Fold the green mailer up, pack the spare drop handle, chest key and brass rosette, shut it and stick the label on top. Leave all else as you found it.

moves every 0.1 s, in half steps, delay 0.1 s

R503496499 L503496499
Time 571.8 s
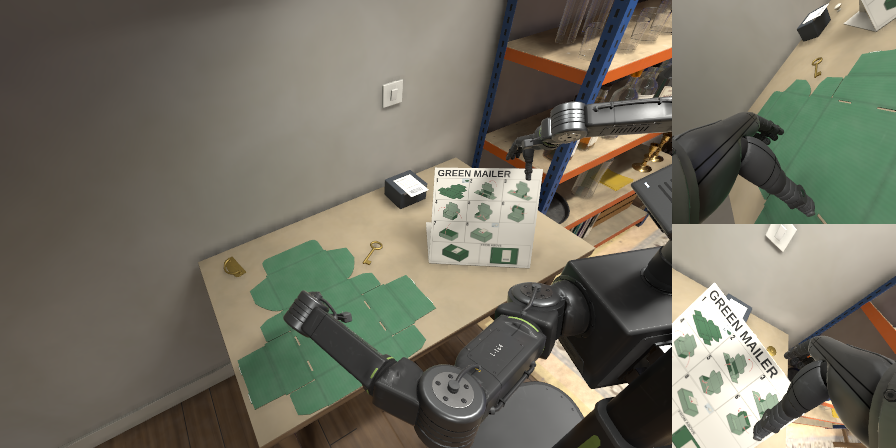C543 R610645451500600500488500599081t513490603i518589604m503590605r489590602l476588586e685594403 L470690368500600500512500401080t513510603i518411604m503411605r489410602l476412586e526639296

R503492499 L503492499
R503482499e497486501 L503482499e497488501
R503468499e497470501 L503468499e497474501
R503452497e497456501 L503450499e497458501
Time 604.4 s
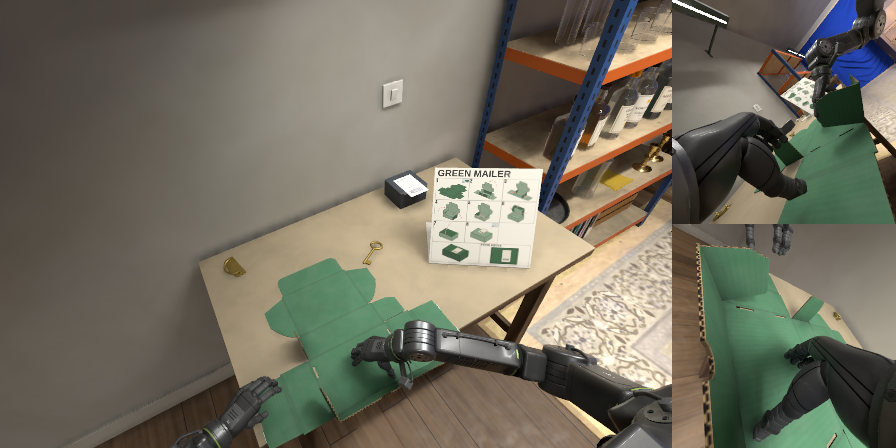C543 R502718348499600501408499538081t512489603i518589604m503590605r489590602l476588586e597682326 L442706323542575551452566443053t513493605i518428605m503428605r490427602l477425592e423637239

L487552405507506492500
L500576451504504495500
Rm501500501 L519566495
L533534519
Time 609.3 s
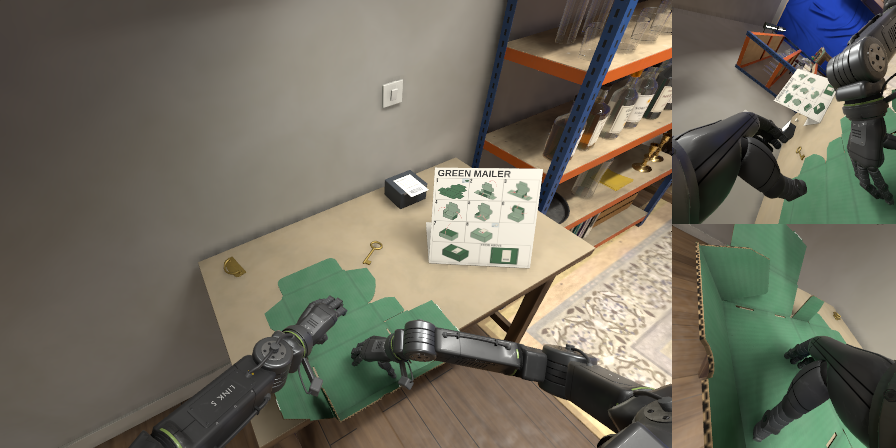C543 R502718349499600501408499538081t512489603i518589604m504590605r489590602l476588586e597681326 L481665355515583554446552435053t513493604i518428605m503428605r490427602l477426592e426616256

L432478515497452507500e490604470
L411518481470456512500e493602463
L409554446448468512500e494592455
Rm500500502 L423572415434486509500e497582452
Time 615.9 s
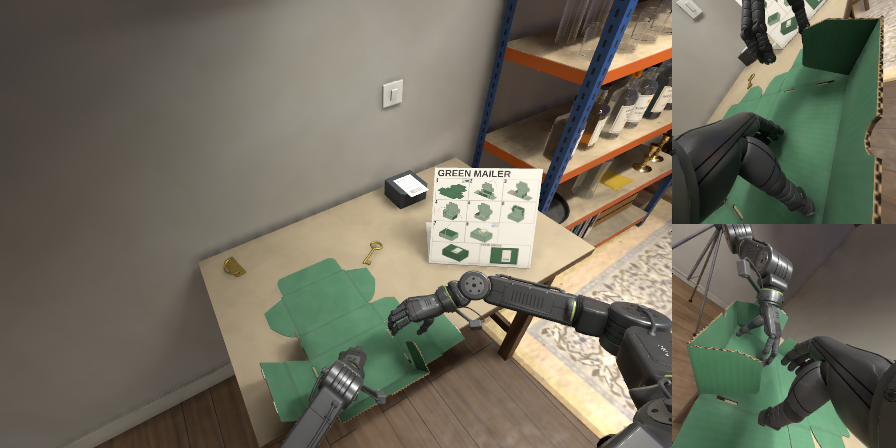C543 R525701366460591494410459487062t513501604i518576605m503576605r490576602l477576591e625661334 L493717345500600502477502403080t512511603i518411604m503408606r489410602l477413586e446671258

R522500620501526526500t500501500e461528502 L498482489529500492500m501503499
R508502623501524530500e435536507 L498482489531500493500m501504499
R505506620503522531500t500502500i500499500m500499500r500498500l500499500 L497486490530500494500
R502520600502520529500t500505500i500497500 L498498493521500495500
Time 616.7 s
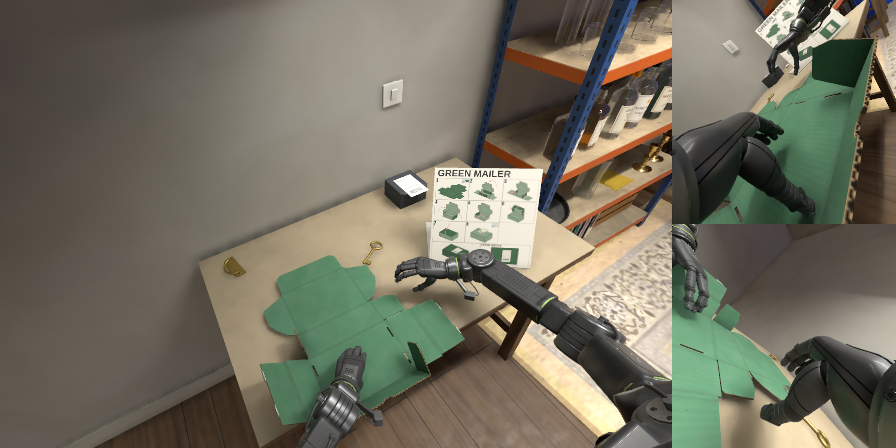C543 R531706403433574507426433508056t513506604i518574605m503574605r490574602l477576591e607670336 L493715344506596527477527407080t513511603i518411604m504410605r489410602l477413586e444675247

R462524483t500497500m500499500
R449508476i500503500 Lt500499500
R445500475
R443500476
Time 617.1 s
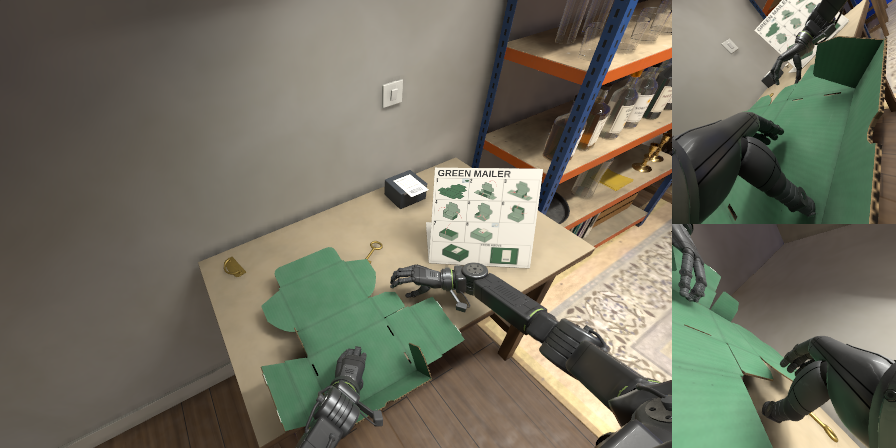C543 R526712402430570511431429511052t513508604i518572605m503573605r490573602l477575592e601674334 L493715344506596526477527406080t513511603i518411604m504410605r489410602l477413586e444675247

R447500477 L499504497500500500500
R462498483 L500506500491500501500t499499500
L501506503481500504500e500482534
L502506505472500506500
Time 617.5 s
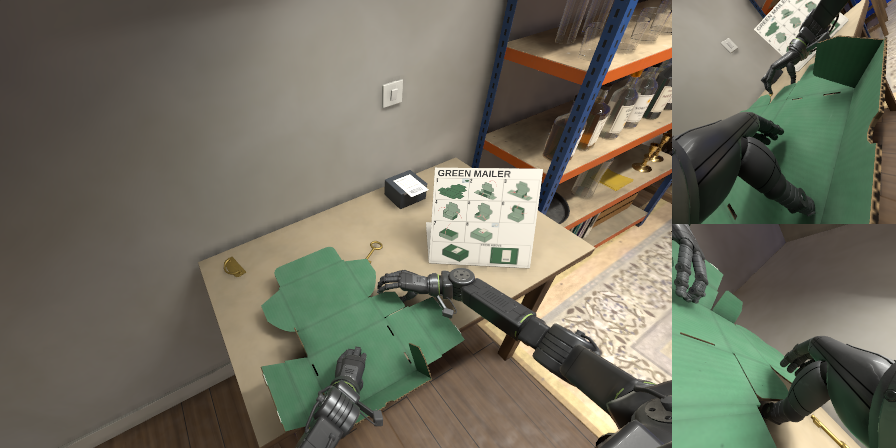C543 R516713399430571511430429511053t513507604i518572605m503573605r490573602l477575592e597676332 L493716344506597525477525406080t513510603i518411604m504410605r489410602l477413586e444675248

L500506506469500507500t500499500
L500504504469500507500t500498500
L500504504472500506500t500497500
L501508503481500505500
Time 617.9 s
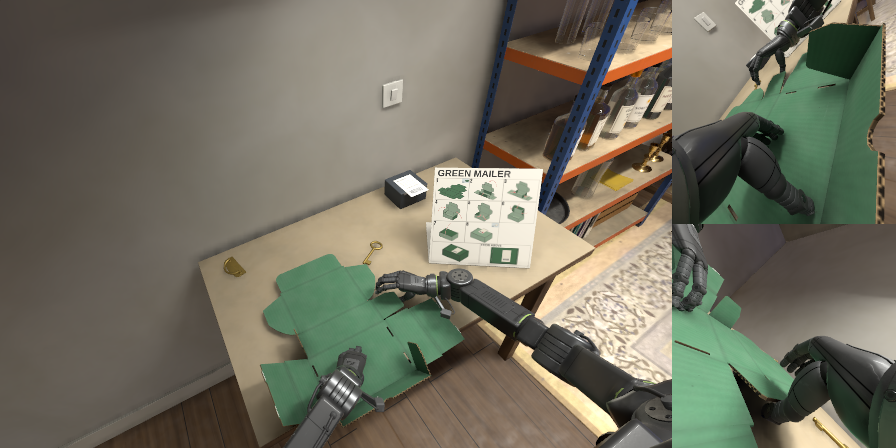C543 R516713399430571511430429511053t513507604i518572605m503573605r490573602l477575592e597676332 L493717344502600507477507403080t513510603i518411604m504410605r489410602l477413586e444671256

L500514500t500498501
Lt500501501
L500516496t500503501m499500502
Lt500502500m499501502
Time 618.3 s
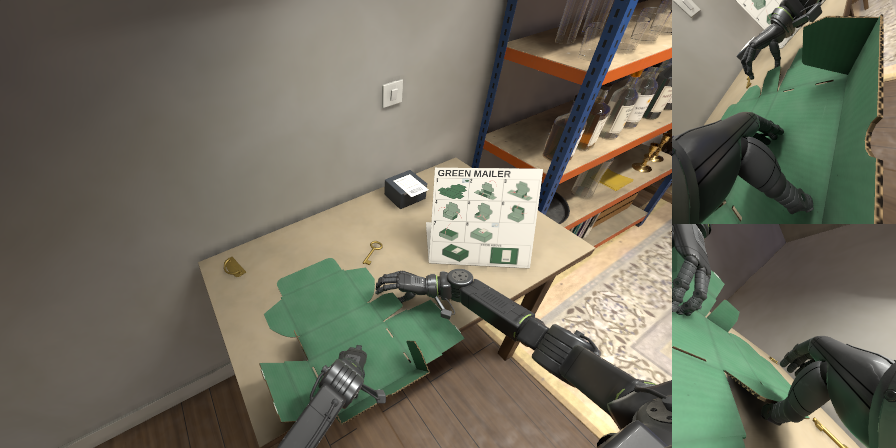C543 R516712398430570511430429511053t512506604i518572605m503573605r490573602l477575592e597676332 L493718345500600501477500403080t513508603i518411604m504410604r489410602l477413586e445670259

L501514498494500500500t500502499
L499514497t500502499m500501502
L499514497m500501503
R497494497 Lt501502500
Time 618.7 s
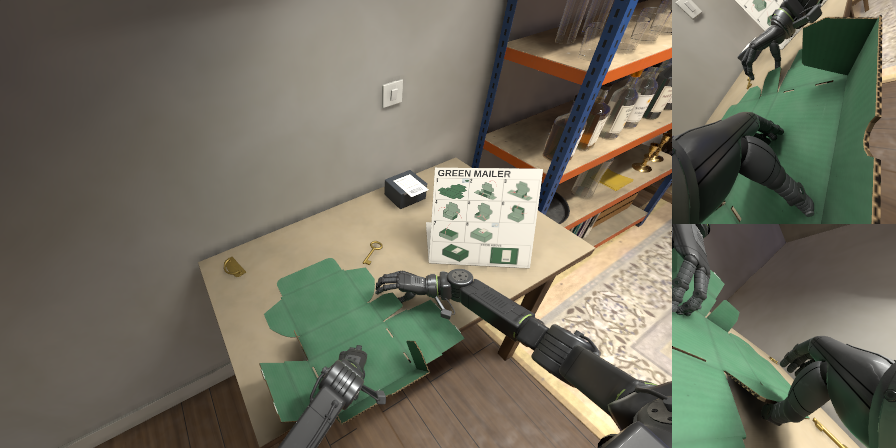C543 R516712398430570511430429511054t512506604i518572605m503573605r490573602l477575592e597676332 L493718345500600501477501403080t512510603i518411604m503410604r489410602l477413586e445670259

R485478494500494496500e506486513
R472462489499490491500e507478520 Lt501500500
R462450483498488489500t501502501e507474522 Lt500499500
R455450478498490489500
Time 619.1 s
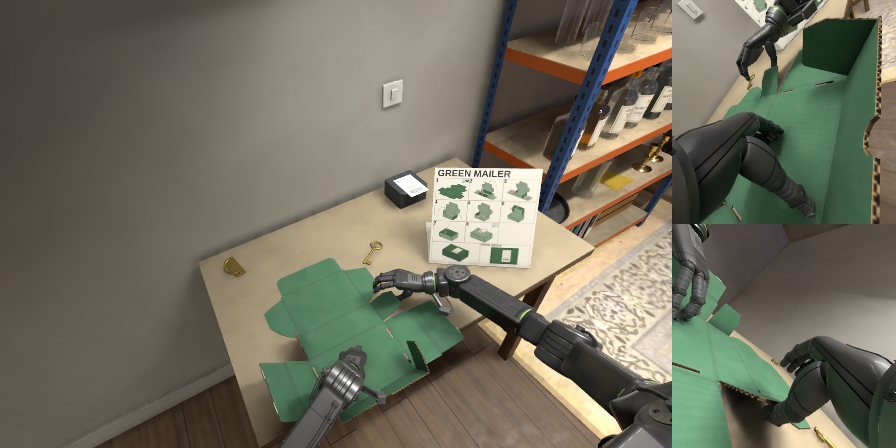C543 R513709397432573508428431508055t512505604i518572605m503573605r490573602l477575592e598674334 L493718345500600502477502403080t513511603i518411604m503410605r489410602l477413586e445670259

R450456474500490489500
R442468471499490491500 Lm500500503
R439484470499490491500t501503500
R437498469499490491500
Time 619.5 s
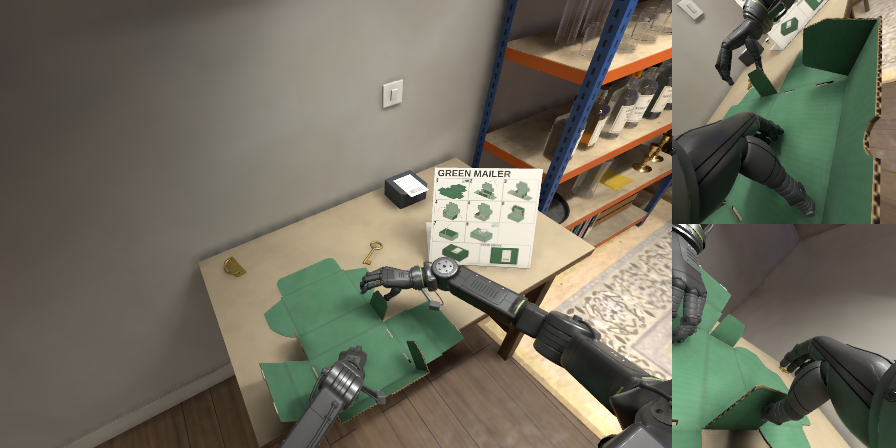C543 R503702392437577503423437504055t512505605i518572605m503573605r490573602l477575592e596670338 L493717345500600502477502403080t513510603i518411604m503411606r489410602l477413586e445670259

R441516471499490491500t501504500
R444530472499490491500 Lm500500501
R454544476499492491500t501503499
R465550480501492492500
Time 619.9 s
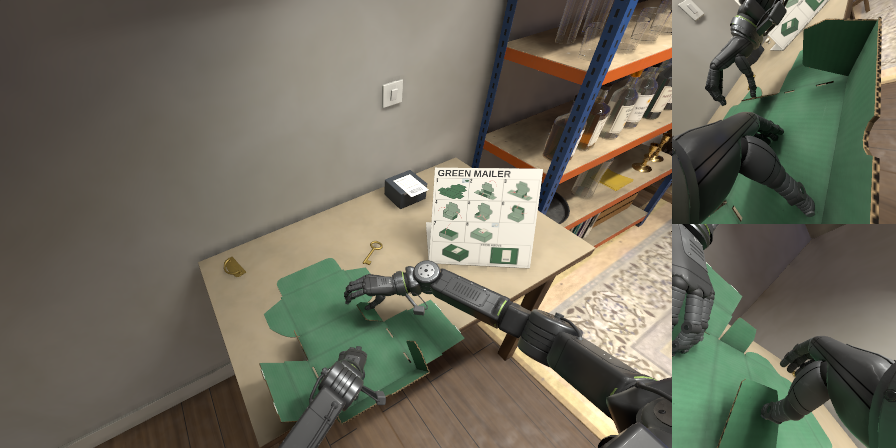C543 R494706387440580499420440499053t512507605i518572605m503573605r490573602l477575592e589669338 L493717345500600502477502403080t513510603i518411604m503410606r489410602l477413586e445670259

R479536488500494494500 Lm500500501
R495512496
R522466509t500499500
R550430519e567478521
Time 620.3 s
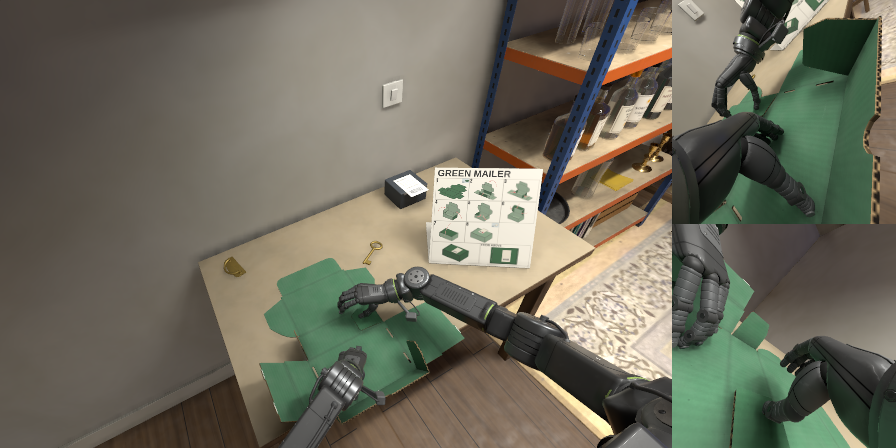C543 R491711385443582497418443497050t513510604i518572605m503573605r490573602l477575592e582670337 L493718345500600502477502403080t513510603i518411604m504410605r489410602l477413586e445670259

R585424530t500498500e588474521
R607444533t500498500e590478511
R625474527e591490497
R632498512499500502500e594500483 Lm500500501
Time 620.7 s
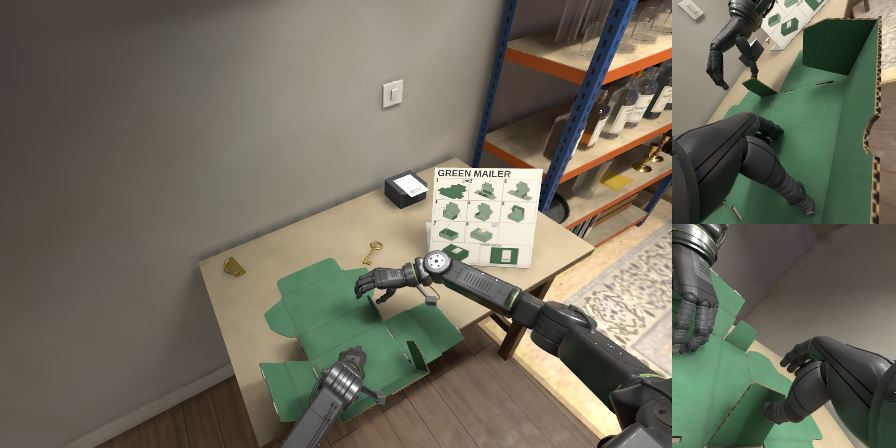C543 R508700391444583498418444497052t513508604i518572605m503573605r490573602l477575592e600666340 L493718345500600502477502403080t513510603i518411604m503410605r489410602l477413586e445670259

R635512490500498506500e600510468
R633518467498498510500e605514455
R630518451498496512500
R627520444497496514500
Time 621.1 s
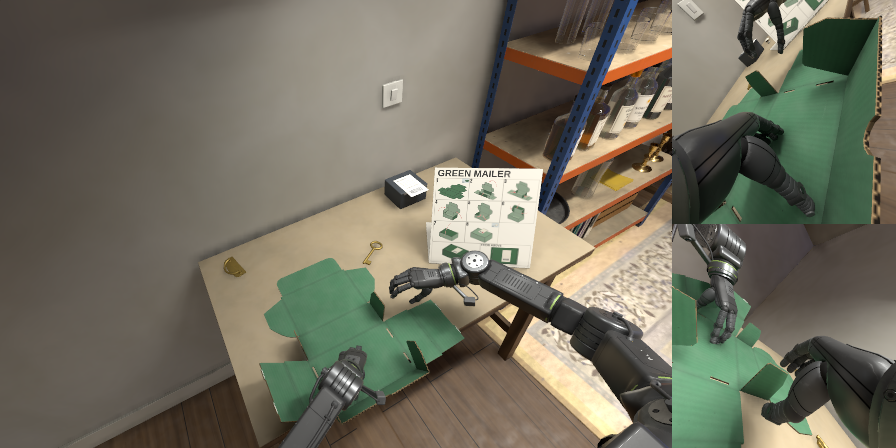C543 R528702388441580498420441497052t513507604i518572605m503573605r490573602l477575592e614667336 L493718345500600502477502403080t513510603i518411604m503410605r489410602l477413586e445670259

R625520441499494515500
R625522441499494515500
R624520440499496515500e574506430
R617526442497496514500e556516427
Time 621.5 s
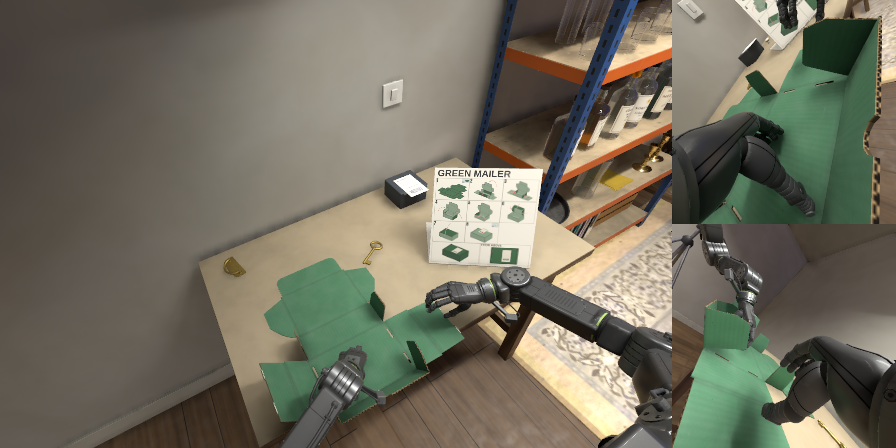C543 R550705377434575496425434495052t513507604i518572605m503573605r490573602l477575592e631667324 L493718345500600502477502403080t513510603i518411604m503410605r489410602l477413586e445670259

R582554454498496512500e518534443
R541580471
R494568483
R467536485
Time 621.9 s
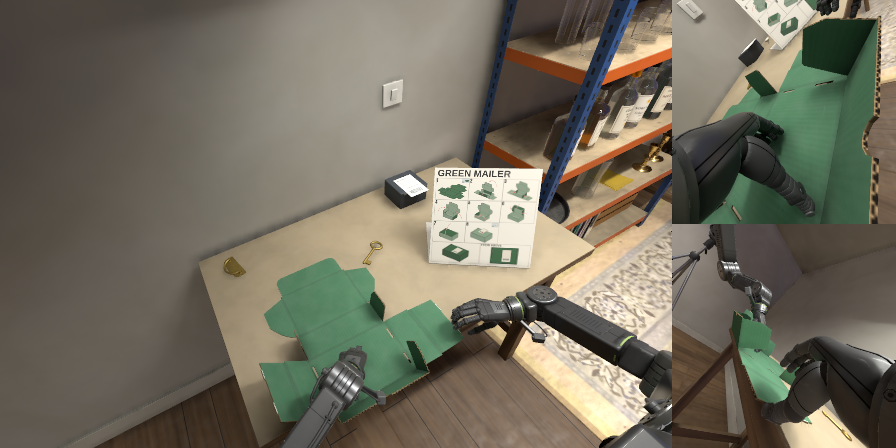C543 R563715370429571495430429494052t513507604i518572605m503573605r490573602l477575592e637672314 L493718345500600502477502403080t513510603i518411604m503410605r489410602l477413586e445670259

R453508484
R452492486 Lm500500502
R461470491
R471448497
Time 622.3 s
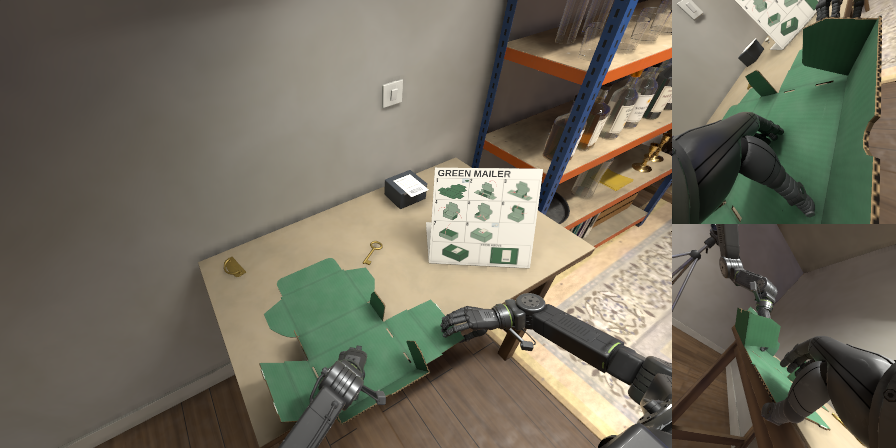C543 R555716367430571494429429494053t513506604i518572605m503573605r490573602l477575592e634675314 L493718345500600502477502403080t513510603i518411604m503410605r489410602l477413586e445670259

R471436497t500500501
R461436496e511482511
R449442493501500498500e504482517
R440448490500500494500 Lm501500502
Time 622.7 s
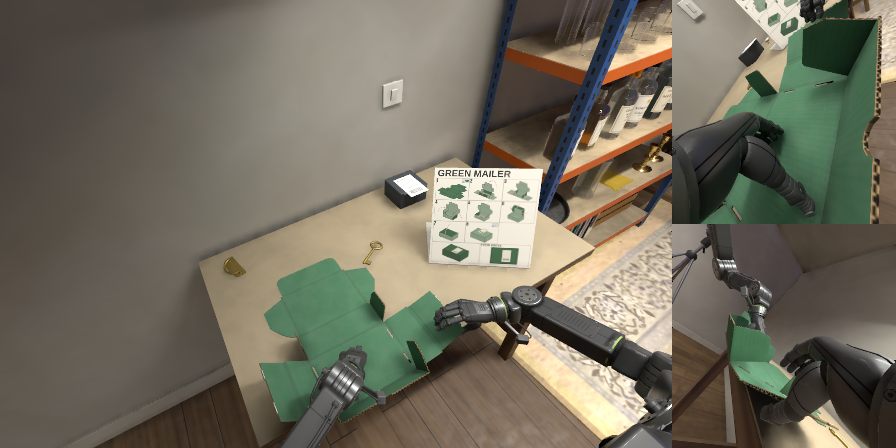C543 R548706367430571494429430494055t513505605i518572605m503573605r490573602l477575592e636672315 L493718345500600502477502403080t513510603i518411604m503410605r489410602l477413586e445670259

R434454488501500485500t500502500
R431460484502500477500
R432468482502500467500t500503500 Lm501500502
R436472482504500461500
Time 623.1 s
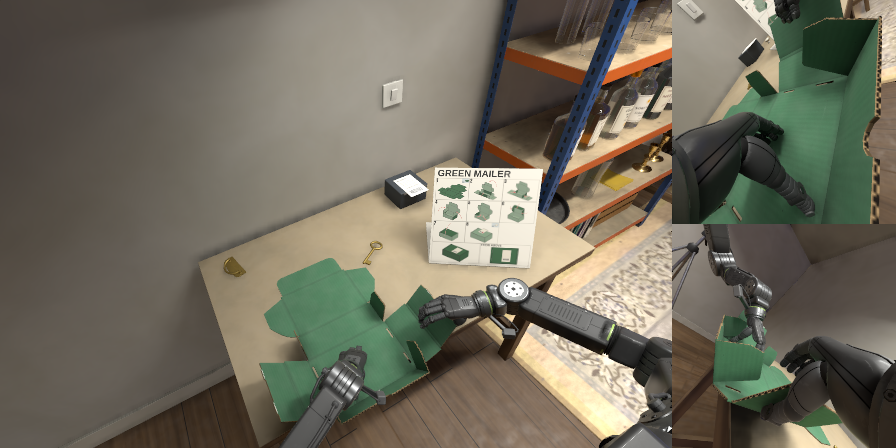C543 R539699365438578495422438494055t512504604i518572605m503573605r490573602l477575592e636668319 L493718345500600502477502403080t513510603i518411604m503410605r489410602l477413586e445670259

R439478481503500458500
R445480481503500458500
R450484481503500458500t500502500
R450490479503500458500
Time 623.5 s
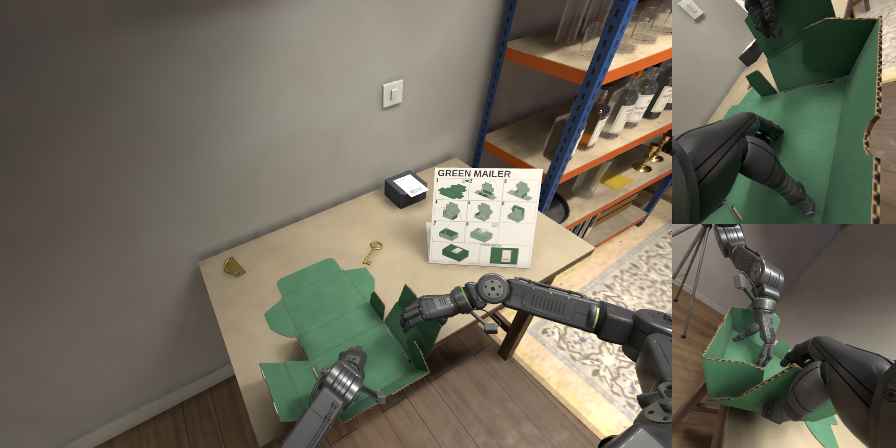C543 R529696361460591496409459492053t512507605i518572605m503573605r490573602l477575592e632660330 L493718345500600502477502403080t513510603i518411604m504410605r489410602l477413586e445670259

R448494478505500459500
R445498477504502456500e426490547
R439502474504502456500t501501500
R439506474505502459500
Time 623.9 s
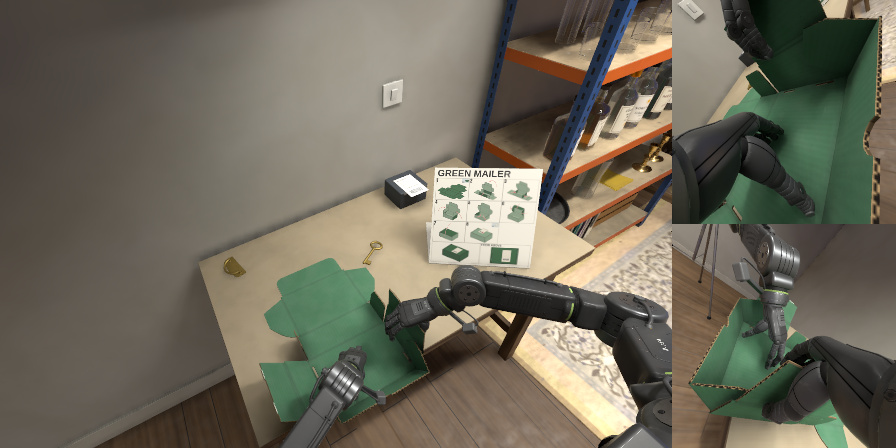C543 R521696357484599498402484492052t512507605i518572605m503573605r490573602l477575592e622657338 L493718345500600502477502403080t513510603i518411604m503410605r489410602l477413586e445670259

R456504481504500472500t501501500
R483498494t501501500
R528480515
R568464535
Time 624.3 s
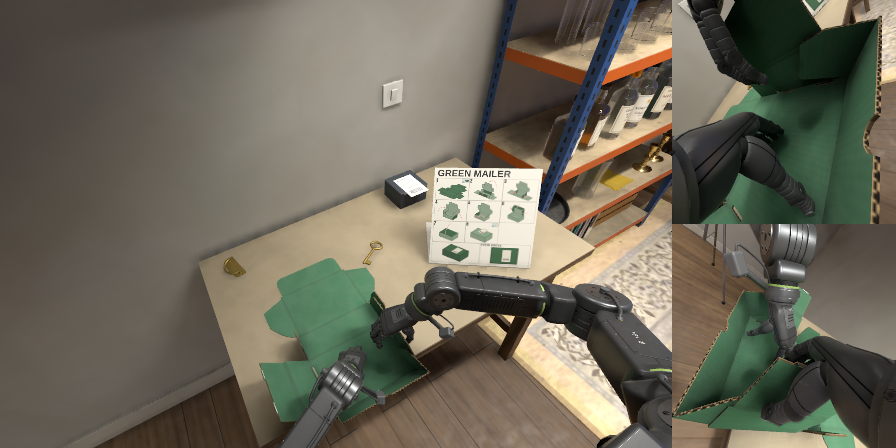C543 R515697355500600500400500492054t512506604i518572605m503573605r490573602l477575592e610657343 L493718345500600502477502403080t513510603i518411604m504410605r489410602l477413586e445670259

R595452549t501502500
R599446555
R581434563 Lm500500501
R551428569t500502500i500498500m500497500r500498500l500498500e521454506
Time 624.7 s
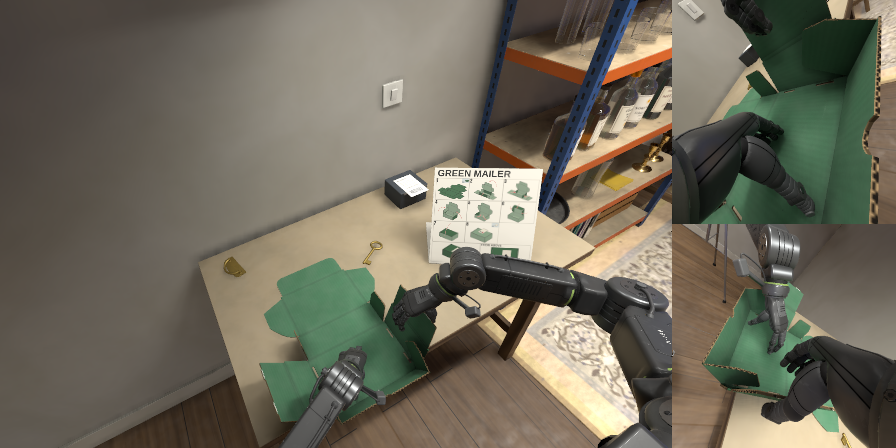C543 R530689363500600500400500492052t513507604i518572605m503573605r490573602l477575592e621651342 L493718345500600502477502403080t513510603i518411604m503410605r489410602l477413586e445670259

R506446573507492503500t500505500m500499500l500497500e485470518
R466476573516484508500t500512499i500494500m500497500r500495500l500495500
R437508570521478512500t499502500i500498500r500498500l499500500
R425524568525474514500t500503500i500497500m500498500r500495500l500496500
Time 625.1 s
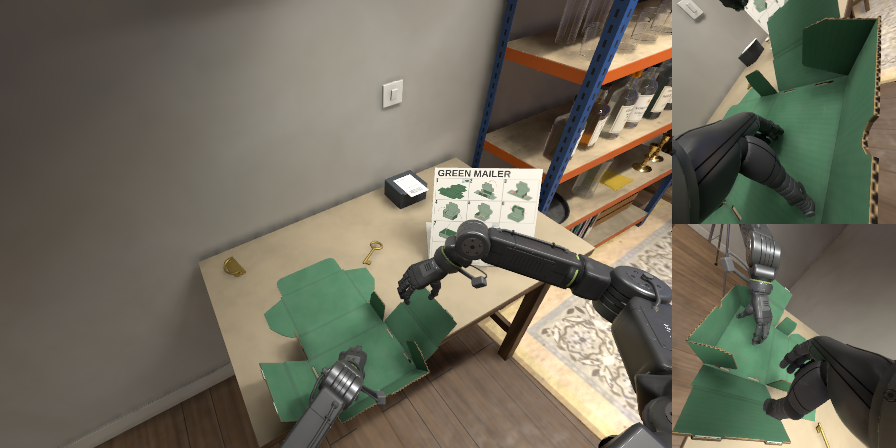C543 R531681375497600506401497486042t513514604i518568605m503570605r490569602l477570592e621645344 L493718345500600502477502403080t513510603i518411604m503410605r489410602l477413586e445670259

R422534564527474514500t501512498i500492499m500494499
R423540560527474514500t500502500i500495500m500495500r500495500 Lm500500502
R429558552520476510500m500495500l500497500
R436574539513478505500
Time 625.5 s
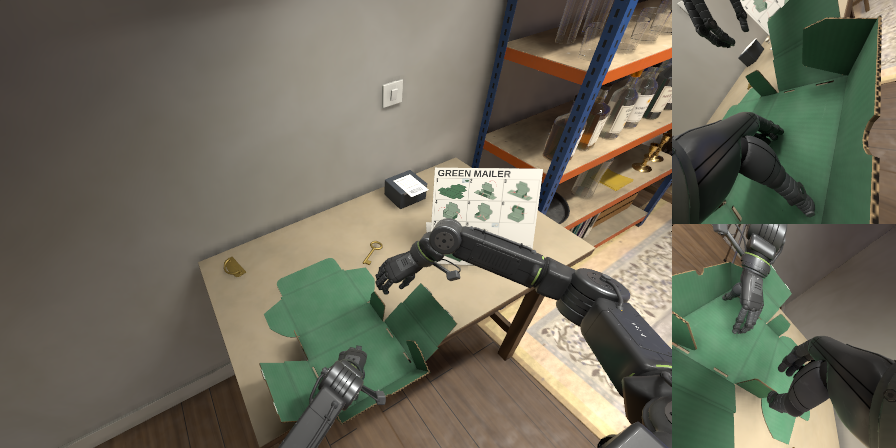C543 R517687387486597518405492469031t513520604i517562605m503565605r490565602l477567592e607650347 L493718345500600502477502403080t513510603i518411604m503410605r489410602l477413586e445670259

R456560524
hold
R495510502t500499500
R500502500502500501500
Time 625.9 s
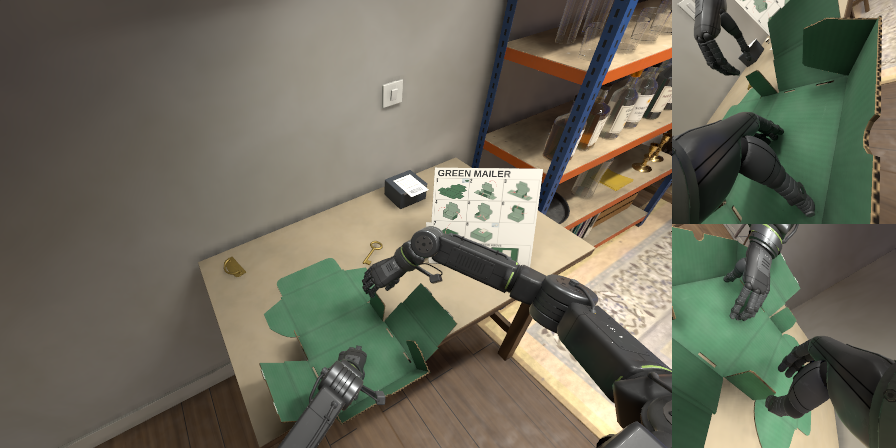C543 R510696391484597520408493462034t513516604i518563605m503563605r490564602l477565592e595654347 L493718345500600502477502403080t513510603i518411604m504410605r489410602l477413586e445670259

hold
hold
R499512497501500498500t500502500i500498500m500498500r500498500l500499500 Lm500500502
R500526494501500496500t500503500m500499500r500495500l500495500 L501508498
R502536490502500494500t501509499i500495499m500498500 L500474500
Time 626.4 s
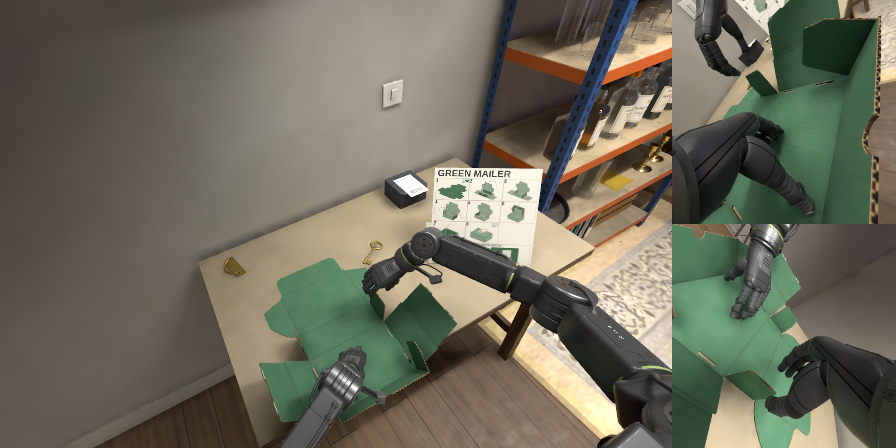C543 R510697391484596521408493462034t513516604i517563605m503563605r490563602l477565592e595654347 L493718345500600502477502403080t513510603i518411604m503410605r489410602l477413586e445670259

R500538489502500494500t500503500i500496500m500496500r500496500l500498500 L500432500
R500536489502498494500t500503500i500496500m500495500r500496500l500496500 L500392500m500501500
R501530485502498494500t499502500i500497500r500495500l500496500 L502382490497498501500m500501499
R502520488t500503500i500496500m500495500r500495500l500495500 L506414474497486501500m500500498e486472509
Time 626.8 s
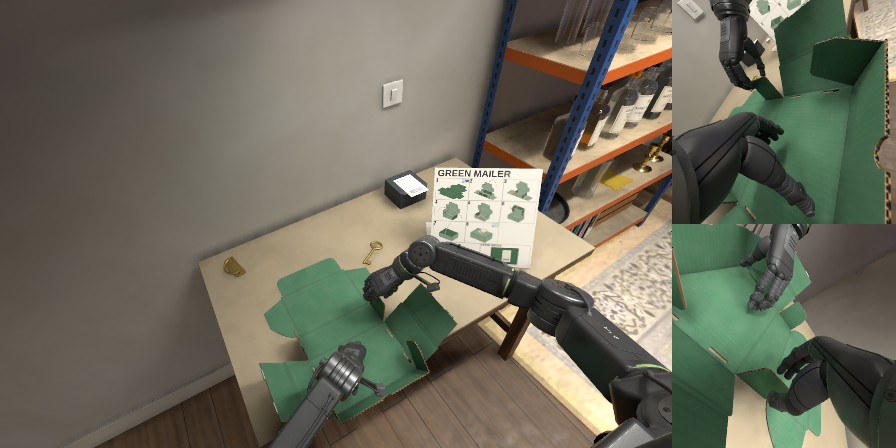C543 R510704390487597522408496461025t513521604i517558605m503559605r490558602l477561592e594657346 L493709345500600499477499403080t513510603i518411604m503410607r489410602l477413586e444667261

R501508492503500499500t500503500i500496500m500495500r500495500l500495500 L511452461497472501500e489482502
Rt500503500i500496500r500495500l500494500 L514482452498462499500e491490496
Rt500503500i500496500m500495500r500495500l500494500 L516496446498458499500e493492495
Rt500503500i500496500m500495500r500495500l500494500 L517500444498456499500e493486502
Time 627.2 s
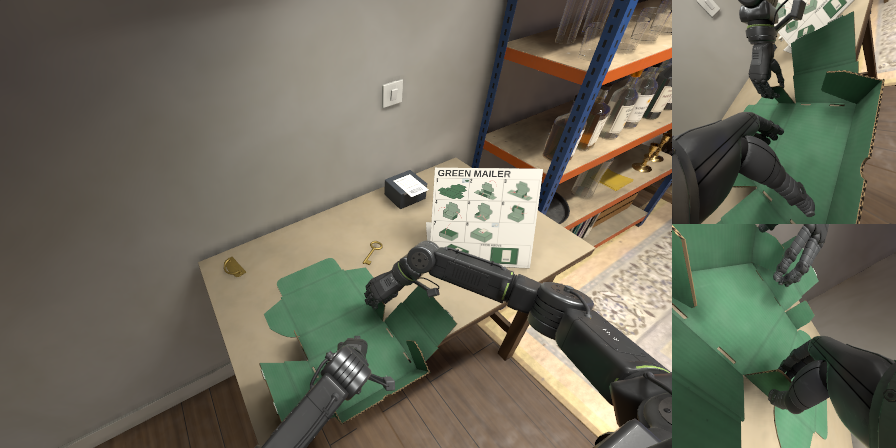C543 R510707389488597523408498461017t513524604i517553605m503553605r490552602l477554592e594658345 L494698340500600498490498401080t513510603i518411604m503410605r489410602l477413586e441663262

Rt500503500i500496500m500495500r500495500l500494499 L518508447498460499500e483450521
Rt500504500i500495500m500495500r500495500l500494499 L520540460497470501500e486446531
Rt500504500i500495500m500495500r500495500 L519574477e497456535
Rt500504500i500495500m500495500 L512590496498494499500e508482529
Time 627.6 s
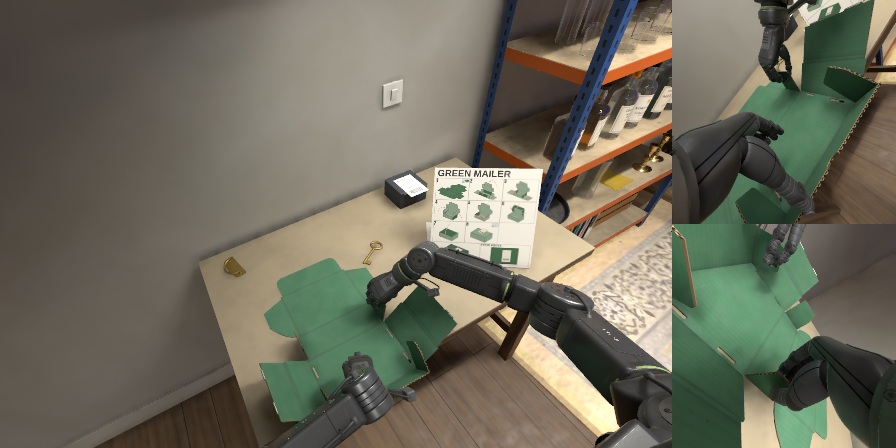C543 R510707389488597523408498461008t513528604i517549605m503548605r490546602l477546592e594658345 L497701331500600497514497401080t513510603i518411604m503410605r489410602l477413586e438656264

R501498498t500504500i500495500m500495500 L503582510e512502518
Rt500503499i500499499m500500499l500497500 L496558509
Rt501509497i500497498m500499499r500498499 L498536506t500498501i500502501m500503500r500502500l500501500
Rt502515494i500495497m500498498r500497499 L499518504496500500500t500493503m500502501r500506500l500503502
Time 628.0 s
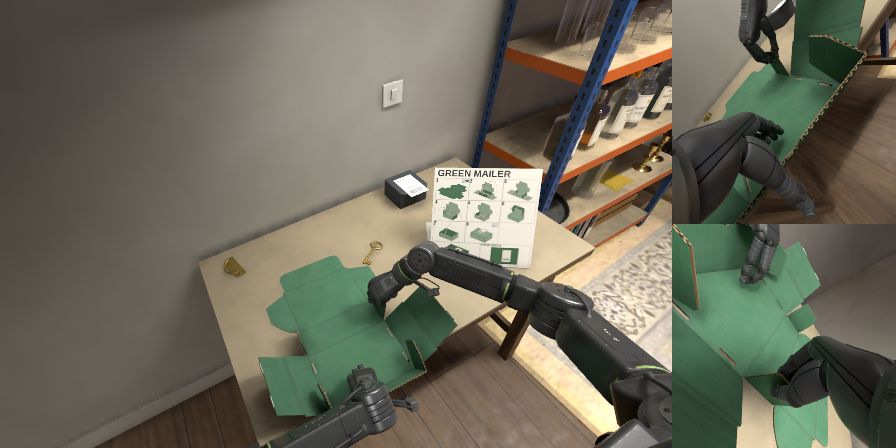C543 R510707389488597523408498461001t512530605i517543605m503543605r490543603l476544591e594658345 L499715331501600496517496401080t513512602i518411604m503410605r489410602l477413586e440655268

Rt503516494i500494498l501499500 L497504507490500498500t500489503i500504501m500503500
Rt503516494i499494498m500497499 L498498510485498499500m500501501
Rr501497498l502498499 L498498510484500498500t501491502i500504501m500503500r500503500l500502501
Rr501496498 L498498510484500498500
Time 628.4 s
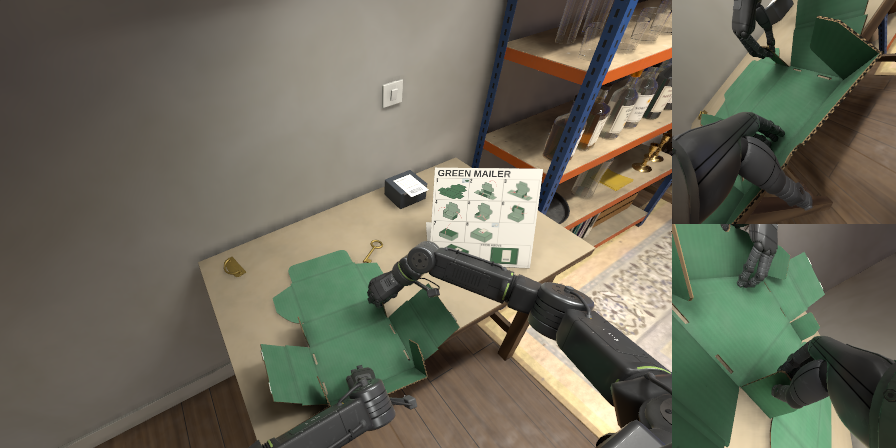C543 R510707389488597523408498461000t512530604i517542604m503543604r489542603l476544592e594658345 L498716333501600491517491402076t512504605i518415605m504415605r490416602l477416588e441654270

Rl501498499 L498498510482500495500
Rr500498499 L498498510482500495500
Rl500499500 L498500512482500497500
L498500512484500498500
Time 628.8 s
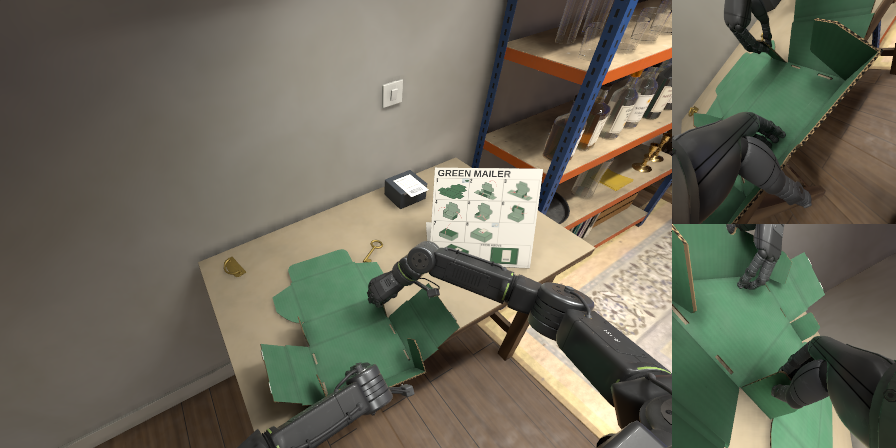C543 R510707389488597523408498461000t511530604i517542604m503542604r489542602l476543592e594658345 L498715334503599483517483403074t512504605i518417606m504417605r490418602l477418589e442653272

Rr501497499 L498502512484500498500
Rl501497499 L498502510484500498500e513490522
L498504510484500498500e514486525
L499504508
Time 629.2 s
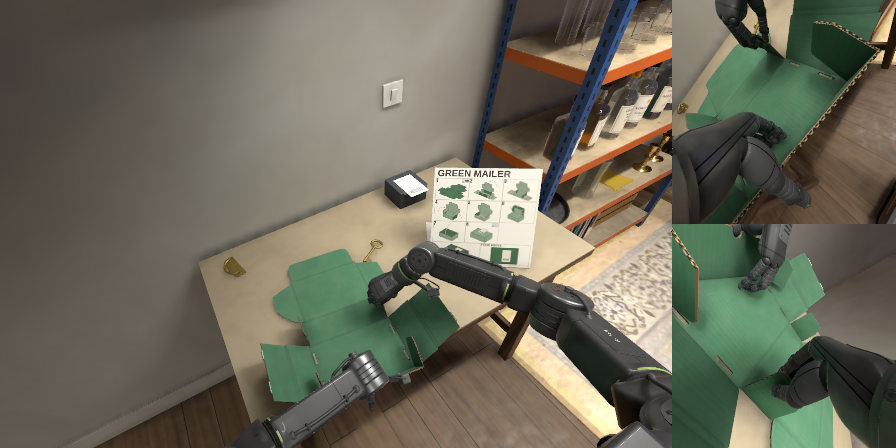C543 R510707389488597523408498461000t511530604i517542604m503542604r489542603l475544592e594658345 L498715335505597475516474405073t511504605i518419606m504418605r490418602l477418589e443651274

L500506504
L502506501496498500500
hold
hold
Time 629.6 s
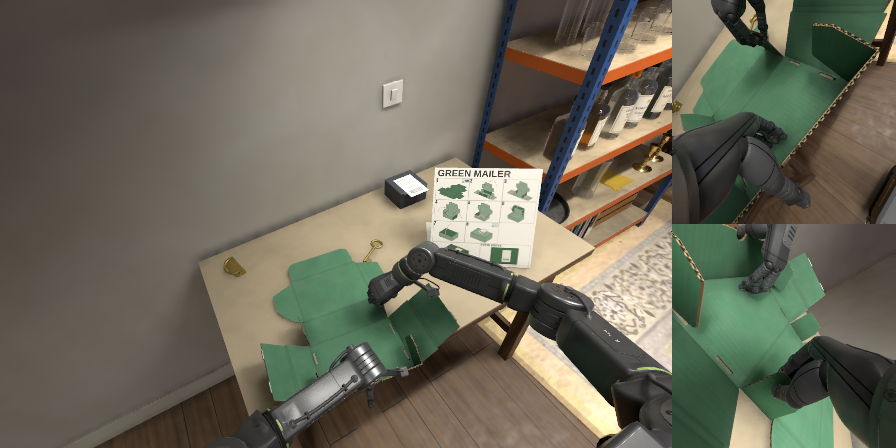C543 R510707389488597523408498461000t511530604i517542604m503542604r490542603l475543592e594658345 L497714336506595471516470406072t511504605i518421607m504418605r490418602l477418589e444649276

L499506504489508500500
L497506507483516500500
L496506511477522500500
L496508511475524499500e522486528
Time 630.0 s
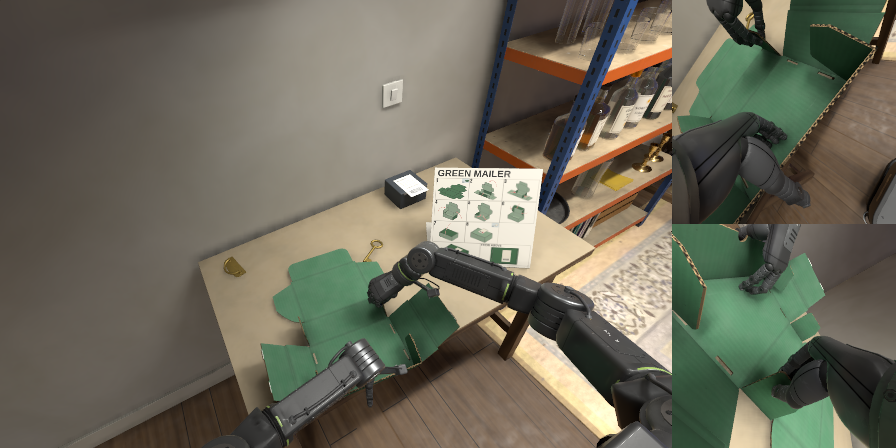C543 R510707389488597523408498461000t511530604i517542604m503542604r490542603l475543592e594658345 L497714337505594467512466407070t511503605i518422607m503418605r490418602l477418589e444648277

L494508510475526499500e525484531
L495510509475524499500e526482532
L497510503481518499500e523492524
hold
